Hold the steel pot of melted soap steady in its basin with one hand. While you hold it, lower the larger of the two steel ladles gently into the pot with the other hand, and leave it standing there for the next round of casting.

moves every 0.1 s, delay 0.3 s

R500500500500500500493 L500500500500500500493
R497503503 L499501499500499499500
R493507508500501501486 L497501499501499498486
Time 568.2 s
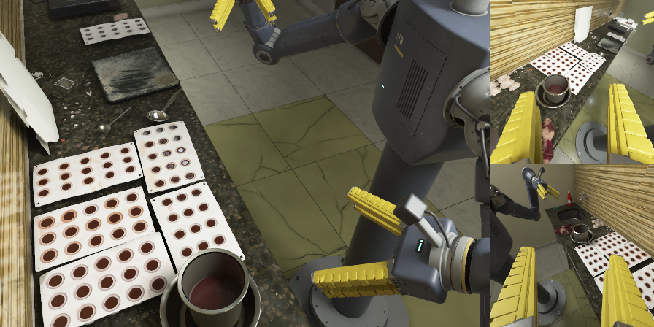C545 R498605477502539408401516505110e521661555 L533619333429548552546474585110e603671289

R487513517 L495503498502498496500
R481518524500502502478 L492504497503496495490
R476523530500502502500 L490506496505495493500
R473527534500503503471e527506517 L487507495506494491492
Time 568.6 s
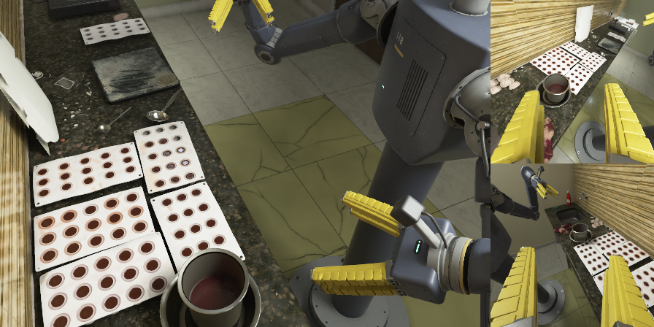C545 R497607479501539408401515505110e522662557 L532619332430548552544473585097e603671289

R471529536500503503500e526505516 L486508495506493490500
R470530537500503503464e524502515 L485509495506492489492
R471530536501503503500e521499515 L486510495506492489500
R471530536501504503473 L486511495506493489492
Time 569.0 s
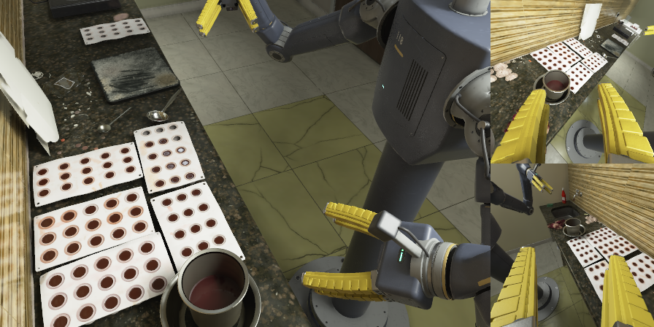C545 R486617492497538408401512508109e533664564 L528622331431552551534462586083e602670288

R471530536500504503500 L486511496506493490500
R471531536500503503492 L486512497506493490491
R471532535501503504500e508496507 L486513497506492489500
R471532534501504504491 L486514497506492489491
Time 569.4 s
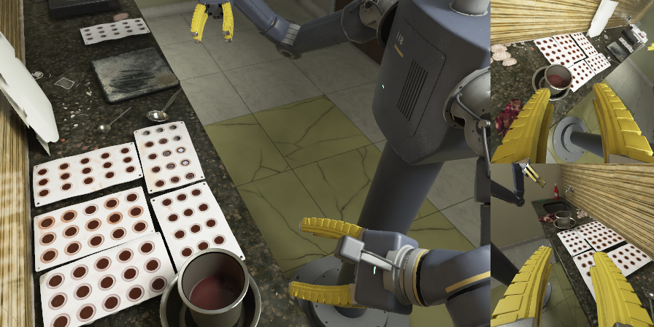C545 R474629507492538408401508512068e541664570 L522626328435558549519450585070e600667286

R472533534500504503500 L486515497506492490500
R472533534500504503491 L487516498506493490492
R473534534501503503500 L487517498506493489500e491503503
R472535533501503503491 L487518499506493489491
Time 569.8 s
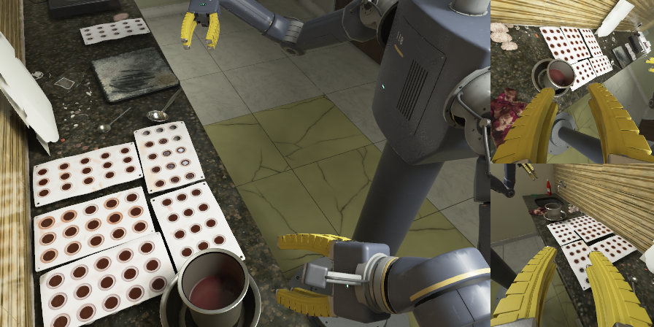C545 R462642521487537408401504516053e545663573 L516632327439563547501441581056e598666286

R473536532501504503500e490495497 L487519500506492489500
R474537531501504503491e487496495 L488521500505492490491
R475538530500504503500e484495494 L488523501506493490500
R475540529500503503500e480493493 L488525502506493489500
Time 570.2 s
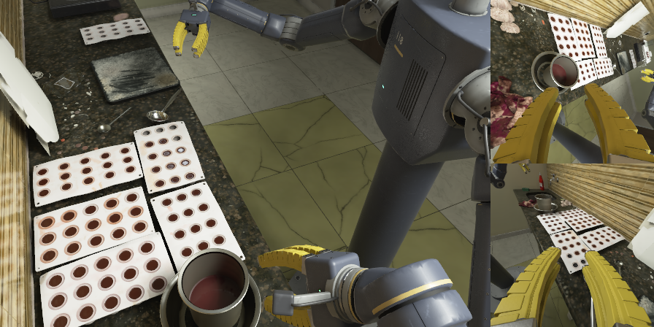C545 R451657535482536409402500520039e544660575 L511639327444568548484435574042e594668287

R477542527501503503500 L489527503506493489500
R478544524501504503500 L490528504506493490500
R482544520501504503500 L491528505505493492500
R486542515501503503500 L492525505504494493500
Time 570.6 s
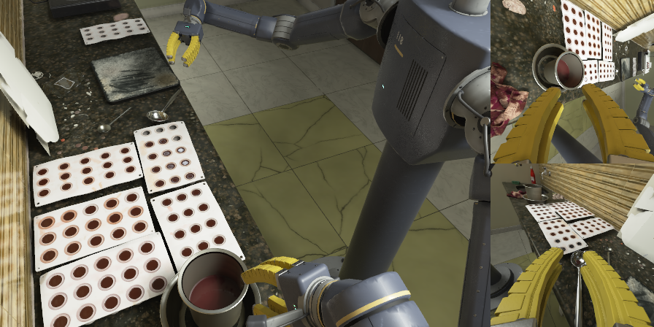C545 R441672547476535409403496524032e537657572 L506648327450572548467433566035e592670290

R491534509 L495520504503496494500
R495525504501501501500 L497514503502498496500e498508507
R497515501501501500500 L499508501501499498500
hold
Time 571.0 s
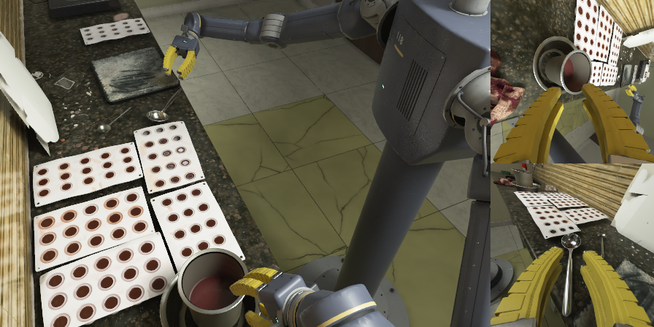C545 R435690555471534410404491528032e526653567 L502659329454574550453433557035e591675294

hold
hold
R499501499 L499501501
R498503494 L498508502
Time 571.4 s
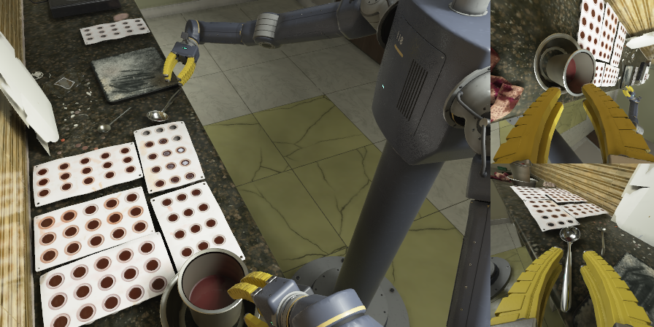C545 R434695556470534411405491529032e521651563 L502662330456574550451433555035e591677296

R496506487500500501500 L497516504
R493511479 L494527509
R491515473500501501500 L490533513e507512510
R491519472 L488532514e505511510
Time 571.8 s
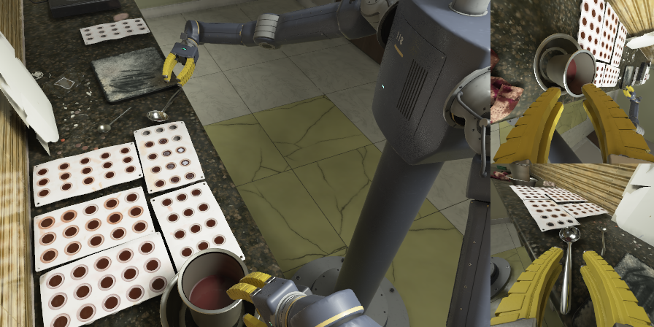C545 R433696554470534411405491529032e521652563 L501664330456574550451433556035e591677297

R493522476 L489524512
R494519484 L491517510
R497515491 L494511507
R499509496 L498505504
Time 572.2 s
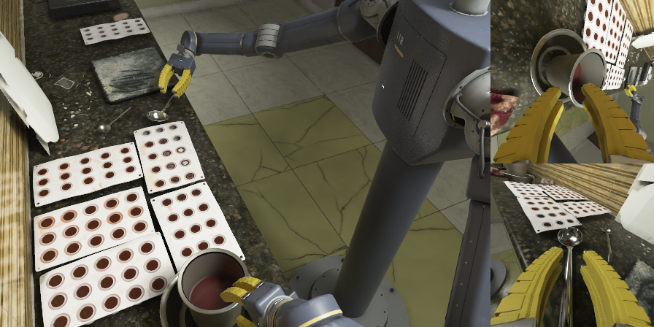C545 R430702544469534411405490529032e522659559 L497676335456574550451433556035e593682301

R499507498
hold
R500501500
hold
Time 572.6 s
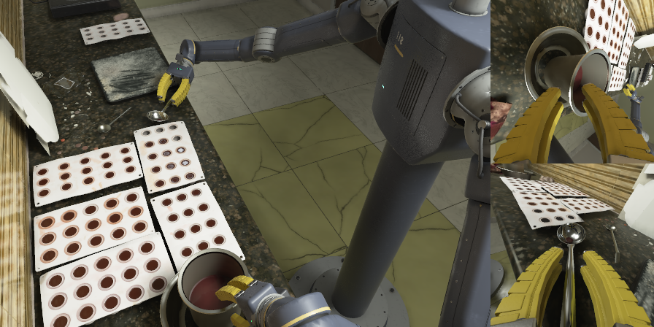C545 R429708540469534411405490529032e519660555 L495681338456574550451433556035e593685304

hold
R500501500500500500477 L500500500500500500465
R500502500 L499500499
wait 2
R499502501501500501500
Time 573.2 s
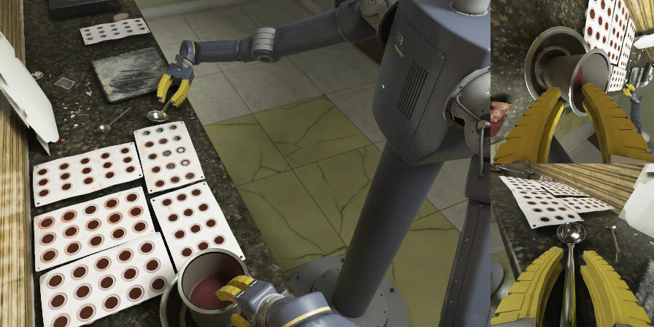C545 R429709540469534411405490529032e519660554 L495680337456574550451433556035e593685304

hold
R500501500501500501495
hold
hold
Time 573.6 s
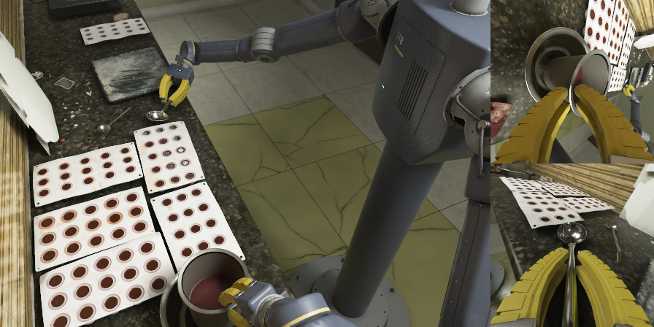C545 R429709540469534411405491529013e518660554 L495680337456574550451433556004e592685304

hold
hold
hold
hold
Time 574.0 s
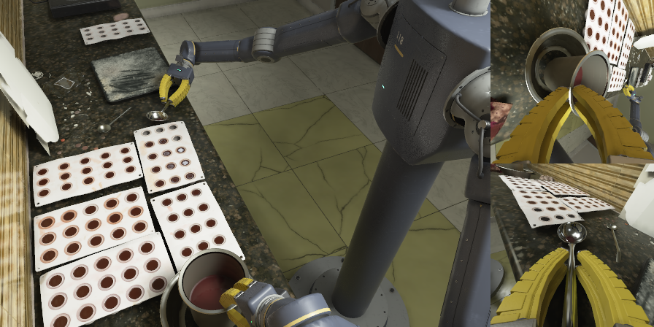C545 R429709540469534411405490529012e519660554 L495680337456574550451433555002e592685304

hold
hold
hold
hold
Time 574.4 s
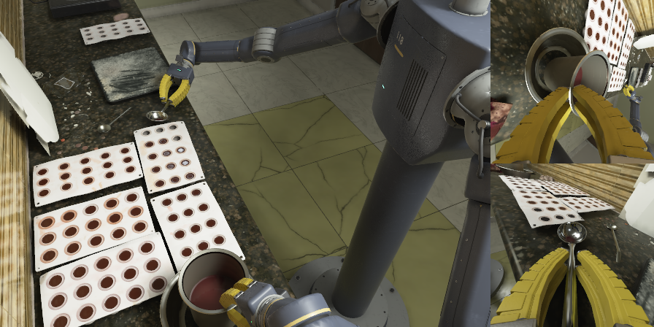C545 R429709540469534411405490529012e519660554 L495680337455574550451433555002e593685304

hold
hold
hold
hold
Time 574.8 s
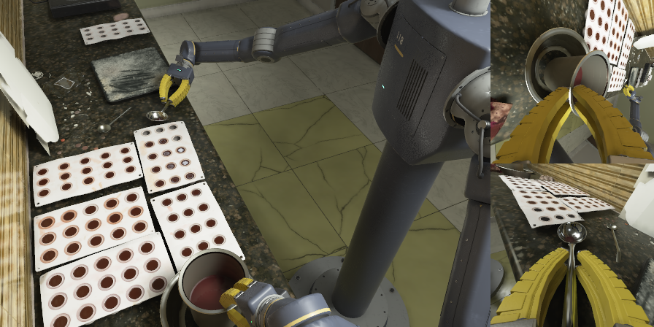C545 R429709540469534411405490529012e519660554 L495680337455574550451433555002e593685304

hold
hold
hold
hold
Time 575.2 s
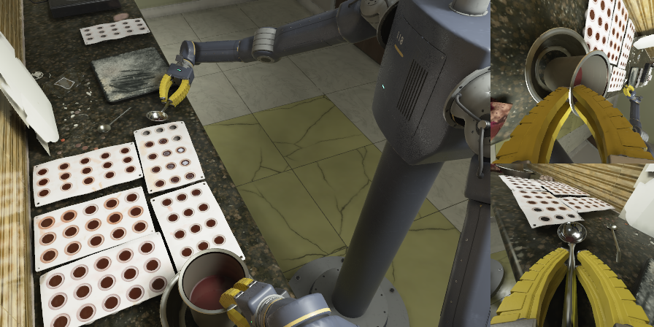C545 R429709540469534411405490529012e519660554 L495680337456574550451433555002e593685304

hold
hold
hold
hold
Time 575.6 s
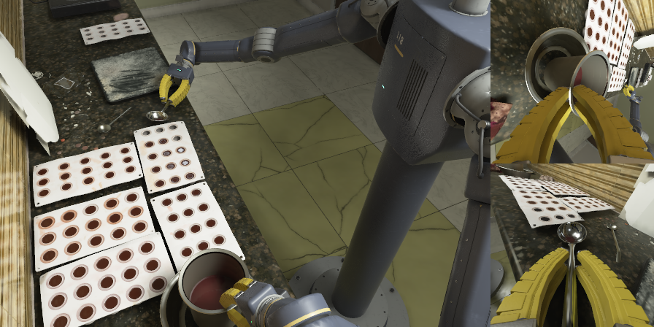C545 R429709540469534411405490529012e519660554 L495680337456574550451433555002e593685304

hold
hold
hold
hold
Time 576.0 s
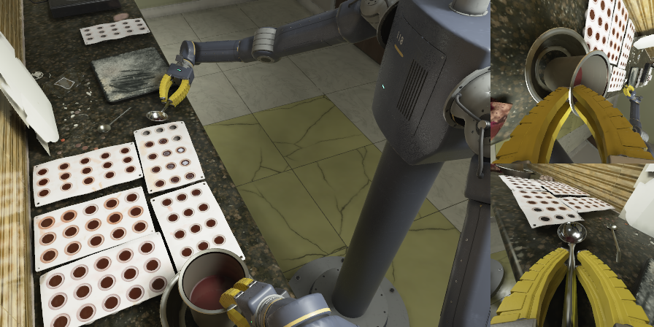C545 R429709540469534411405490529012e519660554 L495680337456574550451433555002e593685304

hold
hold
hold
R500494501
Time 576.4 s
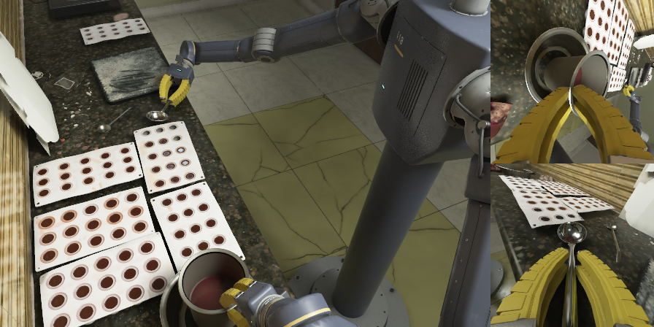C545 R429709540469534411405490529012e519660554 L495680337456574550451433555002e593685304

R500488500
R500480500
R500475498e514508507
R501467497
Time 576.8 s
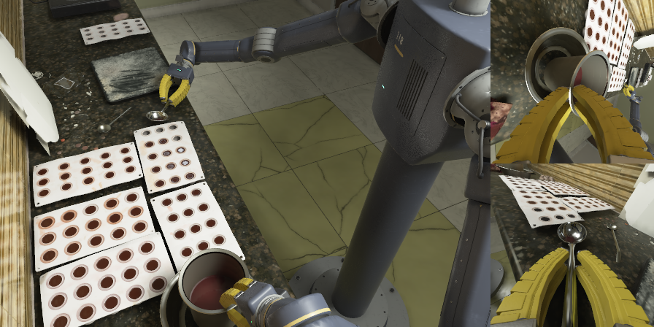C545 R429708540469534411405490529012e520660555 L495680337456574550451433555002e593685304

R502461494500500500500
R505455487501500499500
R507452479502500499500
R510454470503500499500e517509506
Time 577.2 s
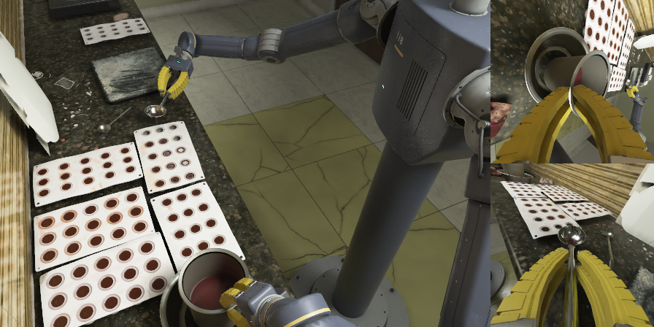C545 R429698539469535412405490529012e525663558 L495680337456574550451433555002e593685304

R512458465503499498500e513509502
R514465459504499498500e509509499
R515470455505499498500e506508497
R516474452505499497500e502508494
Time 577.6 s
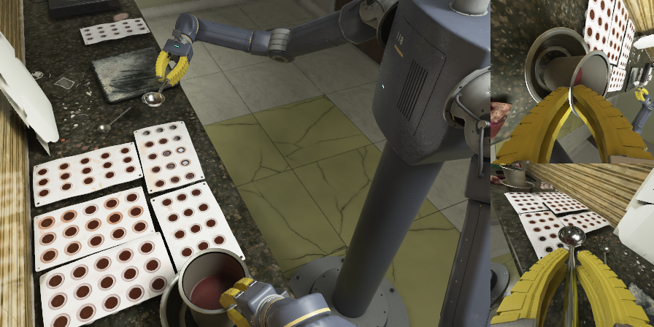C545 R431680532469539413405490530012e533665563 L495680337456574550451433555002e593685304

R517477451505499497500
R517481449505499497500
R517483448505500497500e493506489
R517485448505500497500e490506486
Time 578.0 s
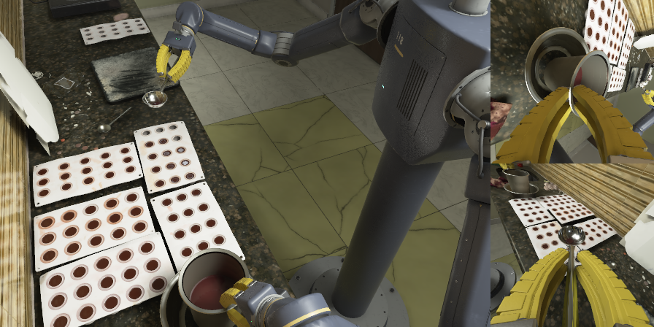C545 R438667514471547417405491528012e536669562 L495680337456574550451433555002e592685304

R518487448505499497500e487504485
R518488448505499498500e484502484
R518490448505499498500e482501482
R517491447505499497500e480500479
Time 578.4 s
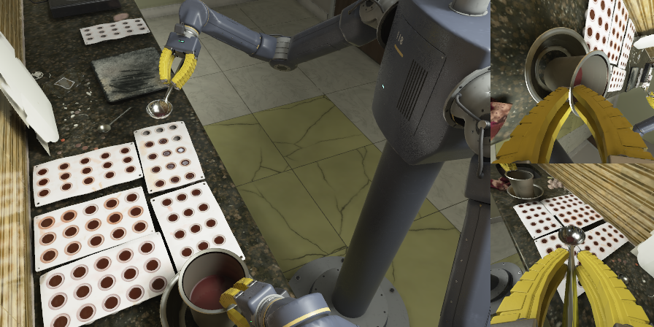C545 R445660493473554421404493528012e533671558 L495680337456574550451433555002e592685304

R517492447505499497500e477498477
R518492447505500497500e476498475
R518493448505500497500e476497472
R518494447504499497500
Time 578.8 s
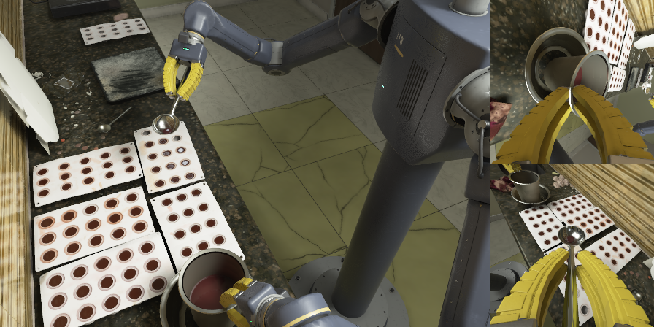C545 R453655471475561425404493527012e526671551 L495680337456574550451433555002e592685304

R518495446504499498500
R518495447505500498500
R518496447505500498500e472485469
R518496447505499497500e471479471
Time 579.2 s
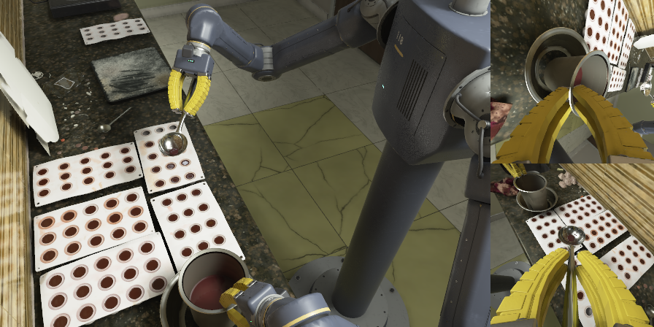C545 R460653449478568430404496526012e516670539 L495680337456574550451433555002e592685304

R518497447504499498500e471476471
R518497447504500498500e472472470
R518498447504500498500e472469468
R517498447504499497500e473468465
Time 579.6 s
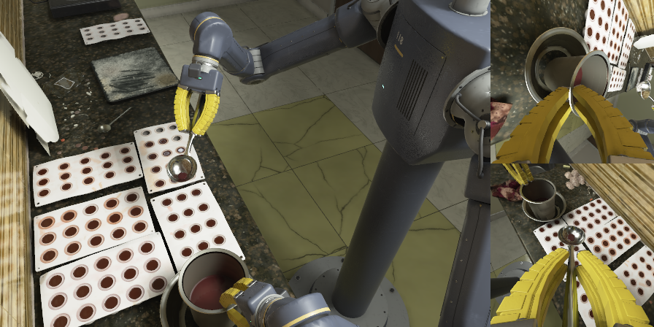C545 R468651427480574435403496526012e504663526 L495680337456574550451433555002e592685304

R518498447503499497500e477470460
R518498446503500498500e479470457
R518498446503500498500e482469455
R517499448503500498500e486471453
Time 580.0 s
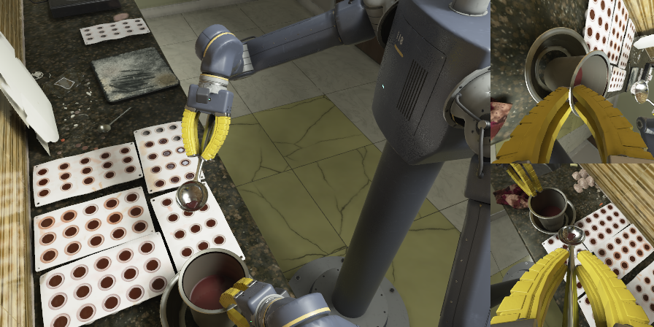C545 R475650405482578440403498525012e493651512 L495680337456574550451433555002e592685304

R516499451503499498500e492479453
R514499457e494479459
R512499464502500499500e496482467
R508499475e499488475
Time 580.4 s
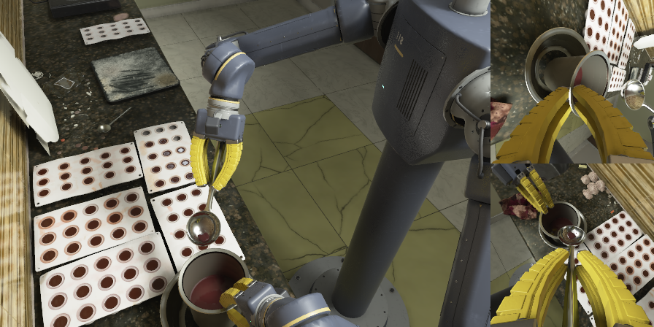C545 R483650383485582445403499525012e485638494 L495680337456574550451433555002e592685304

R506500483
R502500492
R501499497
hold
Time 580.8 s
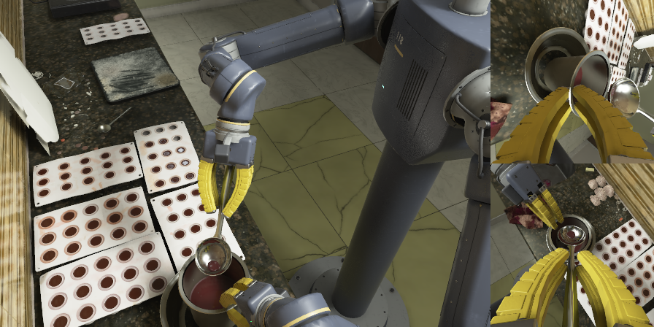C545 R488650368486584447403500525012e484631479 L495680337456574550451433555002e592685304

hold
hold
hold
hold
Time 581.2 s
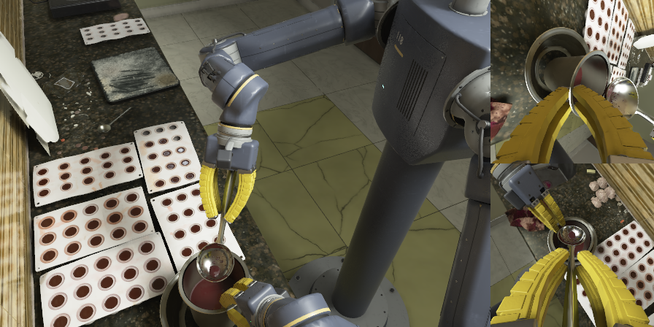C545 R489650366486584447403500525012e484631477 L495680337456574550451433555002e592685304

hold
hold
hold
hold
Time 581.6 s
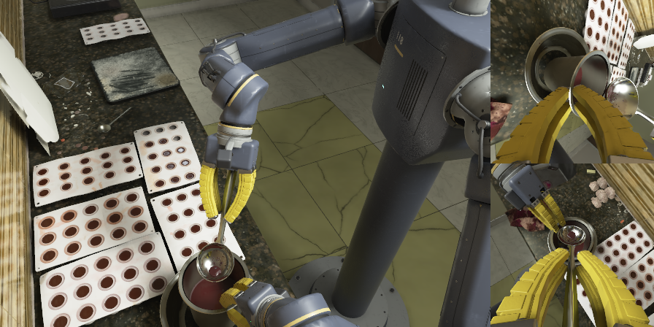C545 R489650366486584447403500525012e484631477 L495680337456574550451433555002e592685304

hold
hold
hold
hold
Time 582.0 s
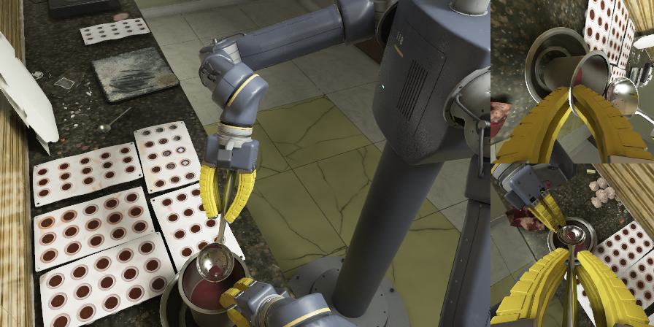C545 R489650366486584447403500525012e484631477 L495680337456574550451433555002e592685304

hold
hold
hold
hold
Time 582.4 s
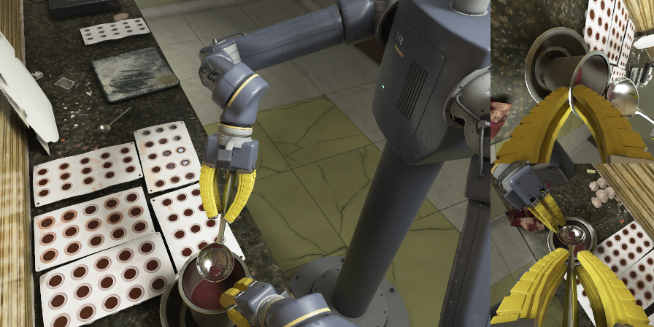C545 R489650366486584447403500525012e484631477 L495680337456574550451433555002e592685304

hold
hold
R499502498503500499500
R498505495505500498500
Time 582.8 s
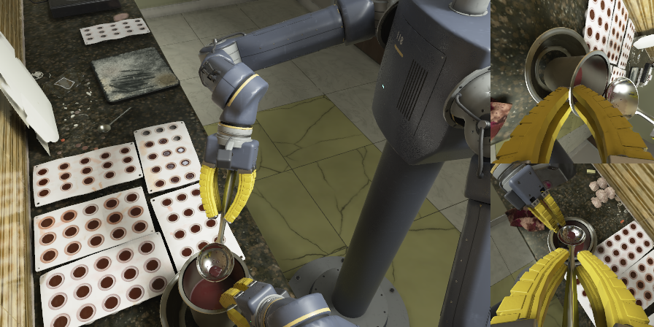C545 R489650366486584447403500525012e484631477 L495680337456574550451433555002e592685304

R498508492508500498500
R498511490511500497500
R497512488512500497500
R497514487512500497500
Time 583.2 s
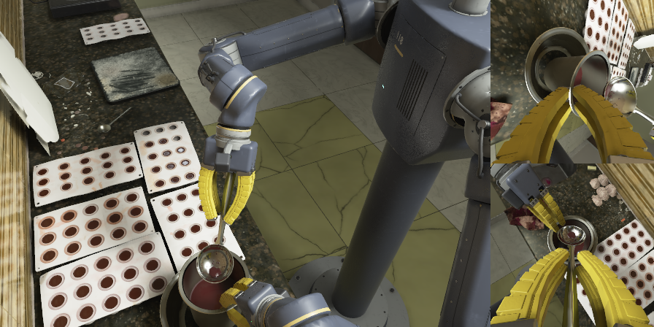C545 R489650365487586450403500525012e484629475 L495680337456574550451433555002e592685304

R497516488512500497500
R497517488512500497500
R496519488511500498500
R496522488509500498500
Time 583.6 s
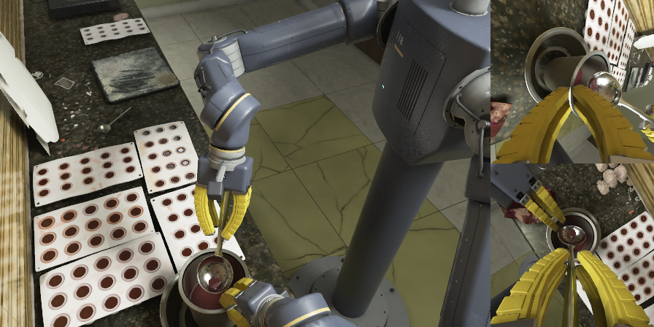C545 R488656361491593464403500525012e485623464 L495680337456574550451433555002e592685304

R497524489508500498500
R498524491506500498500
R499522493504500499500
R498521495503500500500
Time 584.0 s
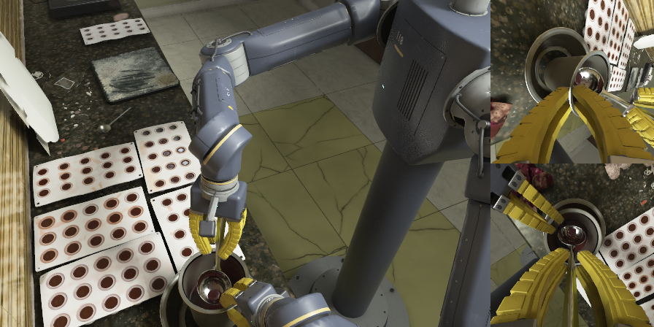C545 R486664356495598480403500524012e488619453 L495680337456574550451433555002e592685304

R499519497e506512493
R500518498501500500500
R500515499
R500513499
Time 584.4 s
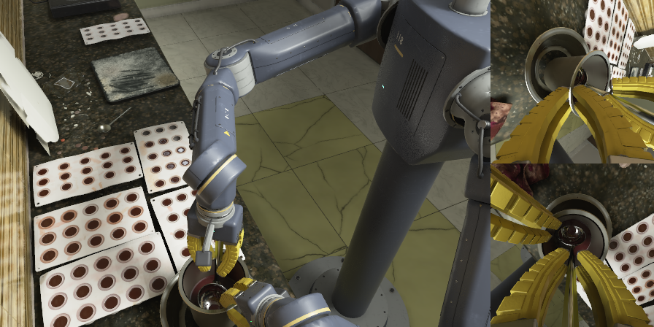C545 R485673353497599487403500524012e491621446 L495680337456574550451433555002e592685304

R500512500
R500511501
R500509501
R500508501
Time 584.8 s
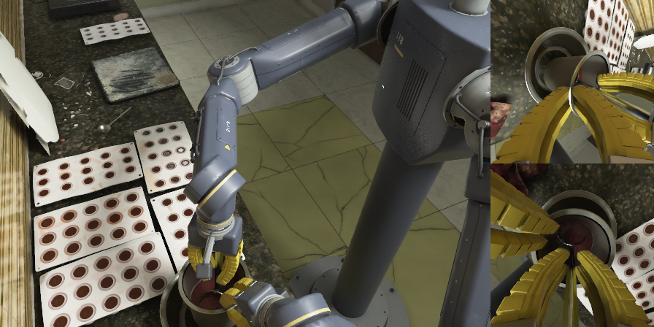C545 R485680352497599488403500524012e493625445 L495680337456574550451433555002e592685304

R500508500
R500507501
R500504500
hold
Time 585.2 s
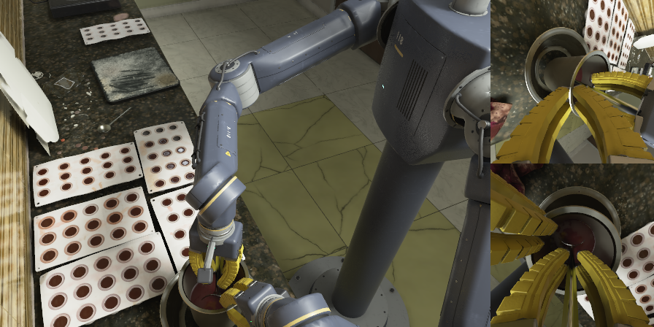C545 R486684352497599488403500524012e493628445 L495680337456574550451433555002e592685304

R500500500
hold
R500501500500500500510
R500501500500500500507
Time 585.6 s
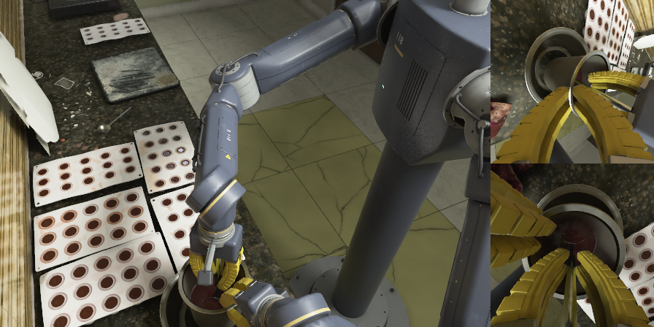C545 R485686352497599488403500524012e493629445 L495680337456574550451433555002e592685304

hold
hold
hold
hold
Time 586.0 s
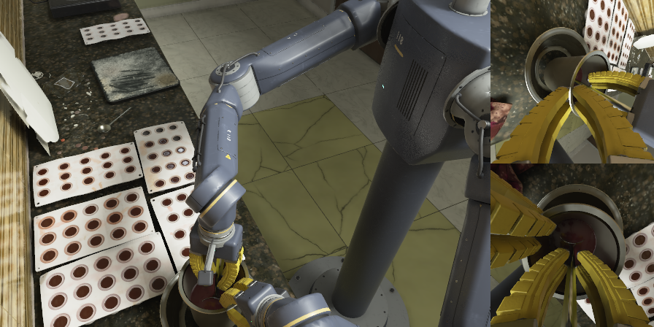C545 R486686352497599488403500524012e493629445 L495680337456574550451433555002e592685304

R500499500
R500494498
R499487497
R499477496
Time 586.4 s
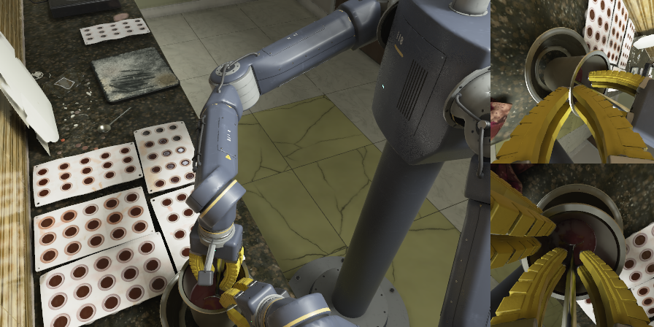C545 R485686352497599488403500524021e493629446 L495680337456574550451433555002e592685304

R498469496499500500500
R499460499497500501500e494481504
R499455504495500501500 L500501500500500500524
R499453513493500502500
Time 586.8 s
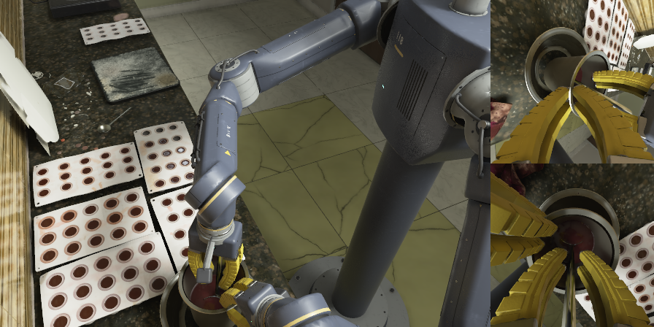C545 R485681351497599488403500524021e493626445 L495680337456574550451433555002e592685304

R500454522492500502500
R500458531491500502500
R501463537490500502500e485500550
R501469543489500502500
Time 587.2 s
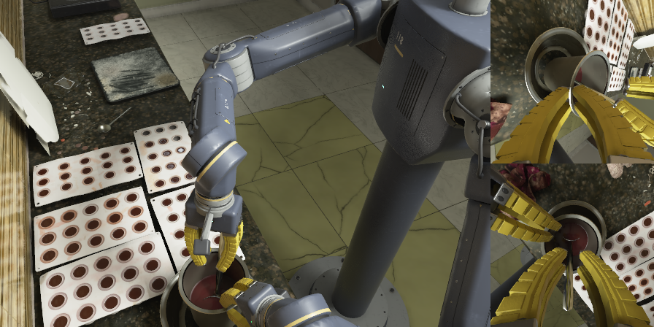C545 R485663353495598481403500525021e489618449 L495680337455574550451433555005e593685304

R501475546490500502500 L501499500
R501480547491500502500 L503495498
R501484545491500502500 L505491494
R501488539493500501500 L508484490
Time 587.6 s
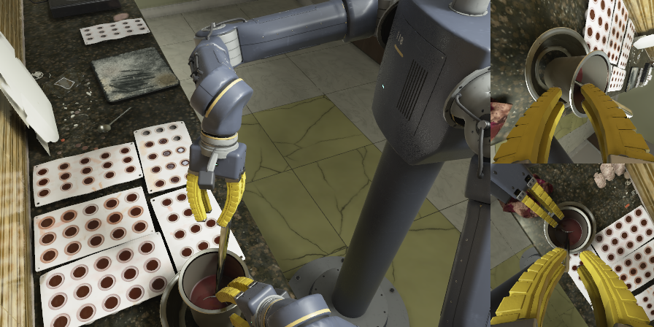C545 R485647367491594467403499525021e483616469 L495681337455574550451433555031e593685304

R501491532494500501500e502511537 L511478487
R501494522496499500500e503510526 L514471483
R501497516498500500500 L516466482
R500499508499500500500 L516463481
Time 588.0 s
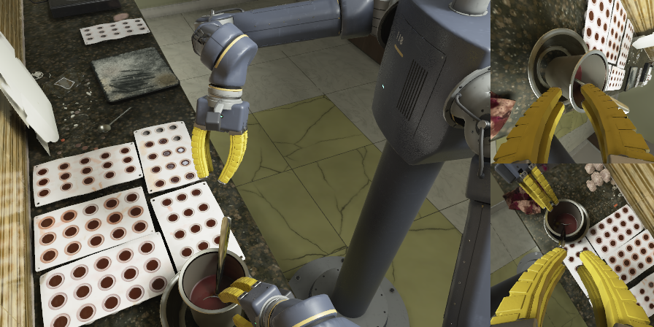C545 R485640386488589456403499525021e480619491 L497677335455574550451433555031e594683302

L515463482e500479481
L512467486
R500500500 L510474489
L507481491
